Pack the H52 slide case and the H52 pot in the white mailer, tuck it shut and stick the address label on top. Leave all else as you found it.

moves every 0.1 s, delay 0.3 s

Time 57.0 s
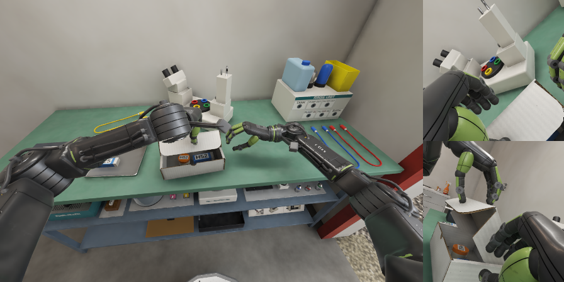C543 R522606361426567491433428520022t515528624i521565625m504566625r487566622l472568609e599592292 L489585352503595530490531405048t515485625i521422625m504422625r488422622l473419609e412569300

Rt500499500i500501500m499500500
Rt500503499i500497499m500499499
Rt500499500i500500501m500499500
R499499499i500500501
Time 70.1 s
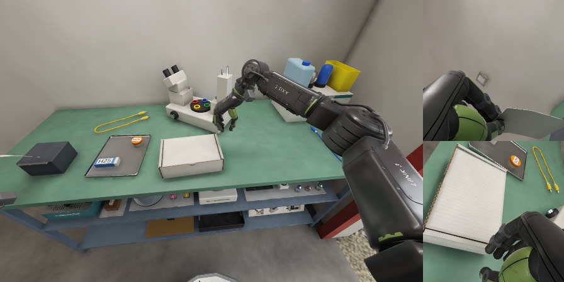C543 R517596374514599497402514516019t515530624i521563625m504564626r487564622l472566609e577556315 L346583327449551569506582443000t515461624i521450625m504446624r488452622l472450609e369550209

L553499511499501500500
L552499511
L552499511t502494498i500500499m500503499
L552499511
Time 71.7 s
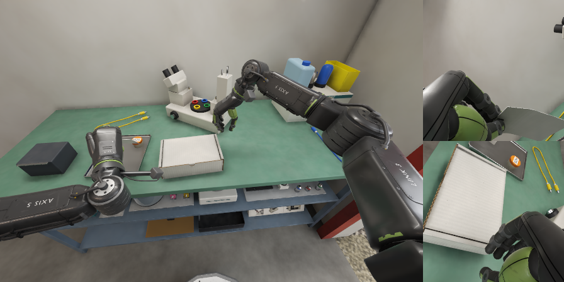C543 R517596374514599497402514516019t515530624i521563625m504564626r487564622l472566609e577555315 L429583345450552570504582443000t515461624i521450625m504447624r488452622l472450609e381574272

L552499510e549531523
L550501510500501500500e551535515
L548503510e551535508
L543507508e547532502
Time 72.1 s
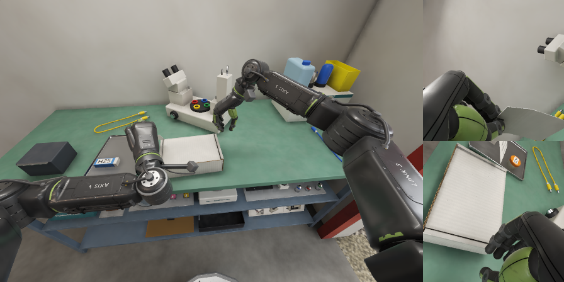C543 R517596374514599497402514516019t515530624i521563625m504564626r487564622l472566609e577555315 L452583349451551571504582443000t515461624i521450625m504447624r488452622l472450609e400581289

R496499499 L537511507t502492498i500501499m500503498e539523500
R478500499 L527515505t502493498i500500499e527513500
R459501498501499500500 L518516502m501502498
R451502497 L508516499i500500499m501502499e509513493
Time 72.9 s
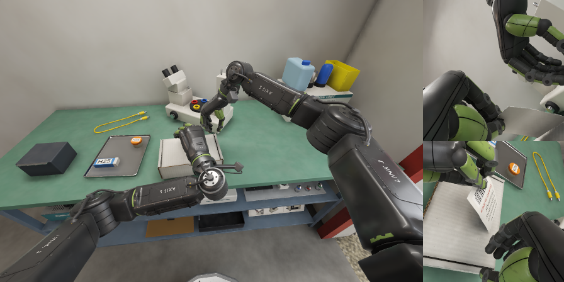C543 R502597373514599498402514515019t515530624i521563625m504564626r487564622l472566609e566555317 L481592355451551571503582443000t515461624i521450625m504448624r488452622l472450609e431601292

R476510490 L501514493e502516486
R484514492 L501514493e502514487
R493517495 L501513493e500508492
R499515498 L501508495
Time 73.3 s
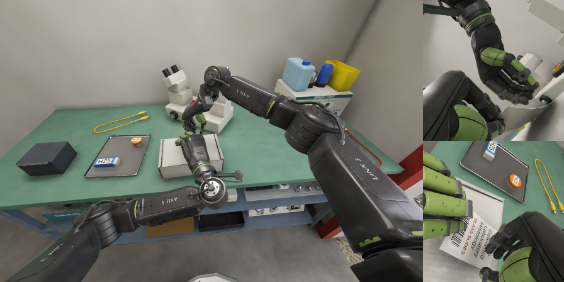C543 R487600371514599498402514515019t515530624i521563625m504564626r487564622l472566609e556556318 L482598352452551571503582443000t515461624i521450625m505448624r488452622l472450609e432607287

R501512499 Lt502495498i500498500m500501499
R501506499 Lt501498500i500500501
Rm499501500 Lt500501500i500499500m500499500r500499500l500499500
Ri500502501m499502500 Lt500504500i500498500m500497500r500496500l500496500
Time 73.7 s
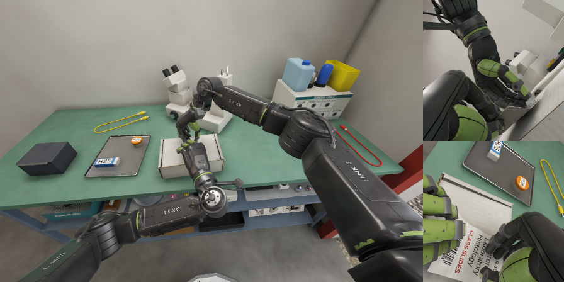C543 R482607369514599498402514515019t515530624i521563625m504564626r487564622l472566609e553559318 L482604350452551571503582443000t515461624i521450625m505448624r488452622l472450609e432611283

Lt500506500i500495501m500495501r500494500l499495500
Lt500509500i500489500m500493501r500487500l500487500
Lt499508500i500490500l500490500
Ri500503501 Lt499507500i500494499m500496501
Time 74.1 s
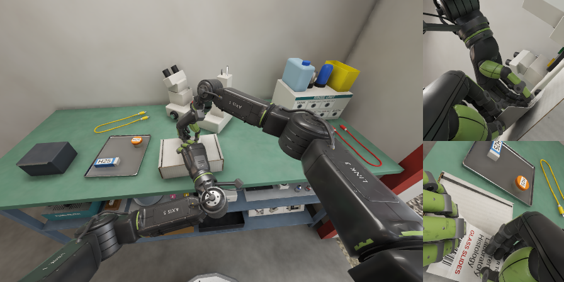C543 R482608369513599498402513515017t515530624i521562625m504563625r487564622l472566609e554560318 L482604350452551571503582443000t516462624i521449626m505447624r488451622l472449609e432611284

R501503499 L500499498l500497500
Rm501501501 L502498491e502507493
Ri500504501 L503498483500501499500i500499500m499499500r500499500l500498500e503513487
L503497478500505496500e496512485
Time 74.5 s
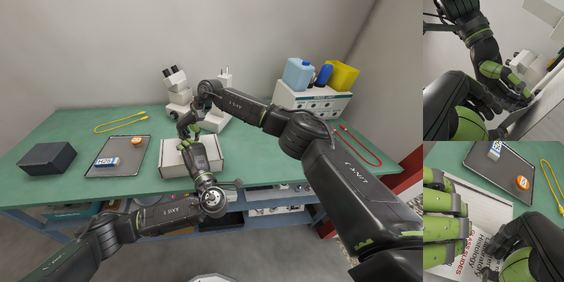C543 R482608369513599498402513515018t515530624i521562625m504563625r487564622l472566609e554560318 L482604350452551571503582443017t515472624i521438626m505440625r488439622l472437609e432611284

Ri500506502m500503502 L503497478501509492500t498502500i500498500m500498500r500498500l500498500
Ri500507502 L502498479502512489500t497502500
Rm499503502 L501500480501513488500t497502500i500498500m500497500r500497500l500498500
Rm499503501 L501500481501513488500t499499500m500498500
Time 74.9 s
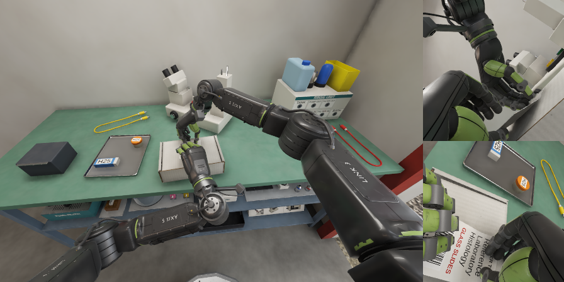C543 R482608369513599498402513515016t515530624i521561625m505562624r487564622l472566609e553560318 L483604345455553572504582443020t517473624i521438625m504438625r488438622l472435609e431615279

Ri500507501m499503501 L501500483501512489500t501497500
Ri500508501 L500500490501508493500
Ri501508502
Ri501508502m500504501 L500499499
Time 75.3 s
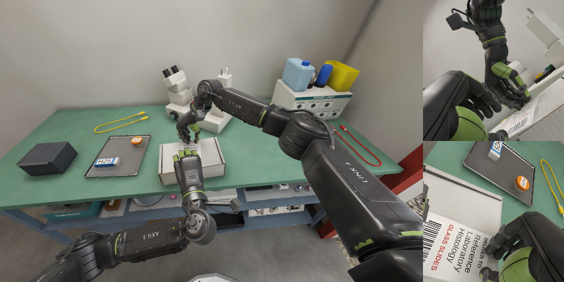C543 R482608370513599498402513515017t515530624i521561625m504563625r487564622l472566609e553560319 L484604337479557580507582443024t514475624i521436625m504435625r488435622l472433609e423617273

Ri501509502
hold
Ri500509502
Rm500503502
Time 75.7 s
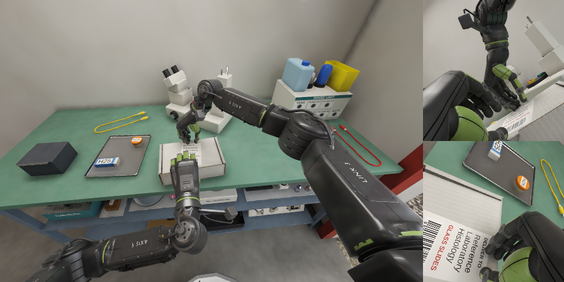C543 R482608370513599498402514515018t515530624i521562625m504563625r487564622l472566609e553560319 L485604335488557581508582443021t515472624i521435625m504435625r488434622l472433609e419618270

L499500500
Ri500509503
hold
Ri500509502
Ri500510502
R501504497500499499500 L498502494498502500500e495498500
R501504495500498499500m500502501 L496506484494505499500e486498494
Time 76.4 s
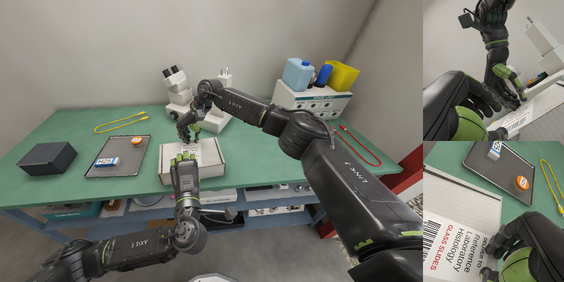C543 R482608370513599498402513515018t515530624i521563626m504564626r487564622l472566609e553560319 L485604335488557581508582443021t515472624i521435625m504435625r488434622l472433609e418618270

R501504492i501510501 L494511480492506499500
R501504490499498499500m500501500 L494515483492506499500
R501504490499497499500 L496518489495504499500
R501503491i501506501 L498522496498502500500
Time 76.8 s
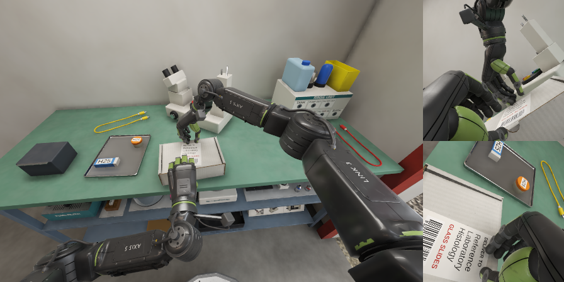C543 R482607369513599499402513514020t515530624i520564626m504565626r487564622l472566609e554560318 L484606330492562578506579438021t515472624i521435625m504435625r488434622l472433609e416617269

R503503489m500499499 L499521501
R504504485500499499500i501504501m500498499 L499516503
R505504480i501502501 L500510503
R505505474i501500500m502494498
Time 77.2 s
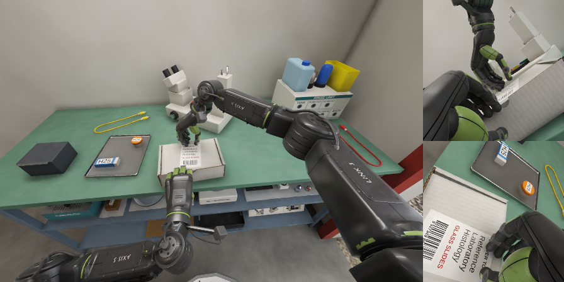C543 R482607366513599499402513512022t515530624i521568626m504566626r487564622l472566609e556560318 L482615327497567574503574433021t515472624i521435625m504435625r488434622l472433609e410618263

R504506468i500497500m505491498 L499507504m500498502
R503507464i499495499m507490498 Lm500496503
R507505472i499496499m503493498
R507504475m500499500 L499500504
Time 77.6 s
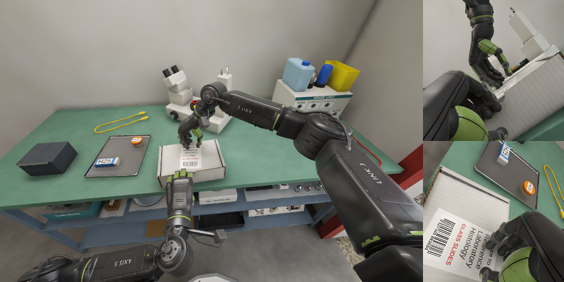C543 R485607361513599502402513514026t515530624i522570627m498573627r487564622l472566609e563560318 L482617326497565576503576435020t515472624i521435625m504438623r488436621l472433609e409618261

R507504475i500499500m499501500 Lm500497501
R507503475m499502501
R506502480i501501501 Lm500497501
R504502490i501502501m500501501
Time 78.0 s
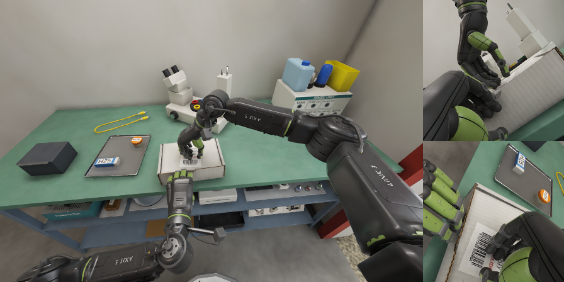C543 R486608348513599500402513511017t515530624i520563625m505562625r487564622l472566609e570561317 L482619328496566575503575434021t515472624i521435625m504436625r488434622l472433609e409618262

R502502496499500499500 Lm500496501
R501502498i501503501m500501501
hold
R502495500i500504501m500502501r500501500 L497494498e498497503
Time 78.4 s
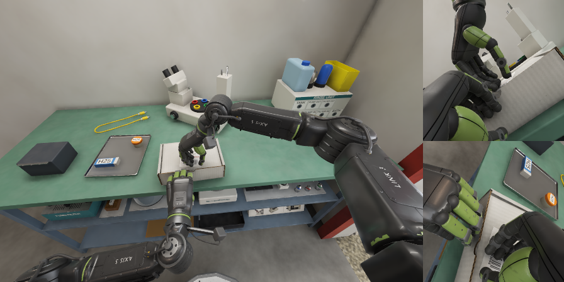C543 R487608342513599499402513511017t515530624i521562625m504563625r487564622l472566609e574561316 L482619328497567575503575434021t515472624i521435625m504436625r488434622l472433609e409618262

R505483502m500503501 L493486491499499500500m499496501e494496502
R514475506500500502500t500494501i500507500m500507500r500506500l500506500 L487477488498498500500t500504500i500496500m499493500r500496500l500496500e493495501
R528475510500501505500i500505499 L480471490497495499500m500497499e494494502
R540480513501502507500t500489500i500509499m500510499r500510500l500511500 L478470501495493499500t500509500i500491500m501494499r500491500l500491500e497493510
R544483514501502507500r500508500 L481469516494493500500e503490520
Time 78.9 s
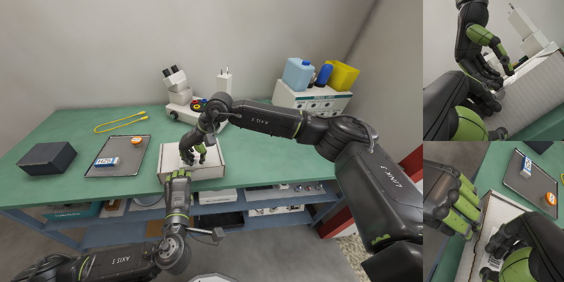C543 R488605342514599499402514511020t515530624i521565626m504564626r487565622l472566609e574560316 L481616326496567574503574433023t515472624i521435625m504433626r488434622l472433609e408617262

R545484515500502507500t500491500i500508500m500508500r500509500l500508500 L481469525493494500500t500510500i500489500m500491500r500490500l500489500e502486524
R544483516500501507500t500492500i500508500m500507500r500508500l500507500 L475469527493495499500t500508500r500492500e494481521
R544483516501501507500t500490500i500509500m500509500r500509500l500509500 L468470524494497498500t500509500i500491500m500491500r500491500l500491500e484478514
R543483515501502507500t500491500i500509500m500509500r500509500l501507500 L461471520494498498500t500509500i500492500m500492500r500492500l501494500
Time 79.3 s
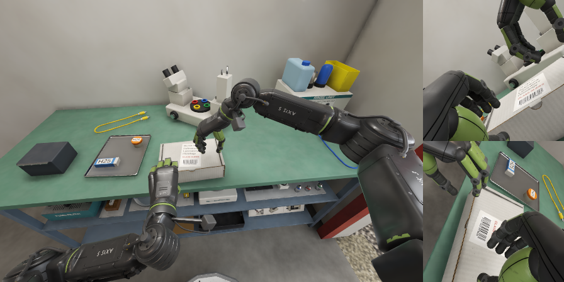C543 R503596348505600500401505513039t515520624i521574625m504574625r487574622l472577610e588559311 L471604327491572569510569429037t515479624i521427625m504426625r488426622l472425609e407614266

R543483514501502507500t500492500i500508500m500508500r500508500l500507499 L457471515494499499500t500509500i500491500m500492500r500492500l500492499
R544483515501502507500t500491500i500509500m500509500r500509500l500508497 L455471510494500499500t500510500i500490500m500490500r500490499l500492498
R533487512500501505500l500506498 L465478504496500499500m500493500l500494498
R515493505 L483490501
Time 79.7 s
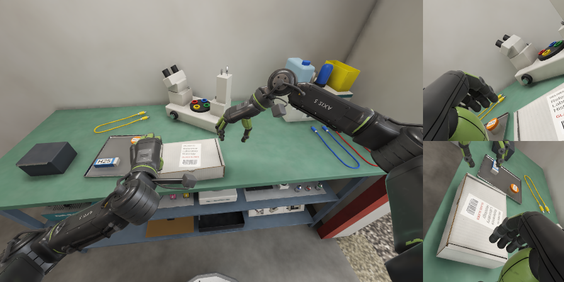C543 R523589355494600501401494516060t515510624i521584625m504584625r487585622l472587610e601559302 L458592338489579560515561422058t515489624i521417625m504416625r488416622l472413609e401605272

R502498500500500500500 Lr500499500
R499499499 L500500499500500500500
hold
hold
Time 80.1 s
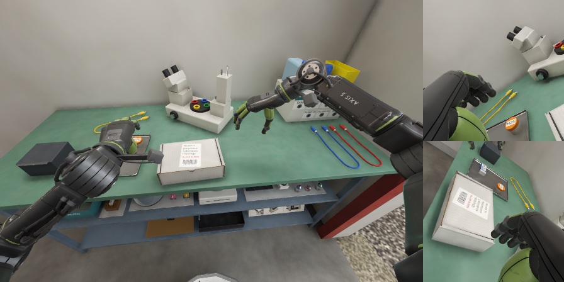C543 R536584360486599502402486517077t515501625i521593625m504593625r487594622l473594608e607560298 L444583341490583555516556419077t515499624i521407625m504407626r488406621l473406607e391597270

hold
hold
R499499499
hold
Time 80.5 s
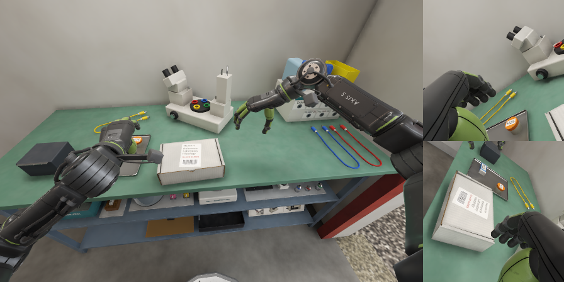C543 R536584360487599502402486517078t515501624i521593625m504593625r487594622l472595607e607559298 L444583341490583555516556419078t515500624i521407625m504407625r488406621l473405607e391597270

R499499499
hold
hold
hold
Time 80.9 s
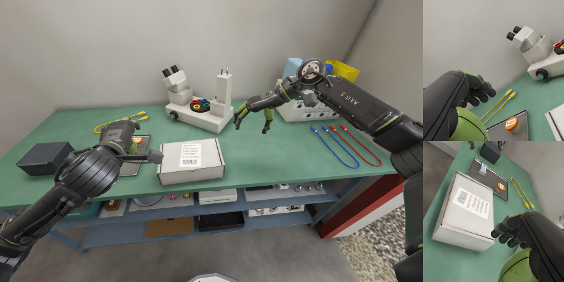C543 R536584360487599502402486517078t515501624i521593625m504593625r487594622l472595607e607559298 L444584341490583555516556419078t515500624i521407625m504407625r488406621l473405607e391597270

done
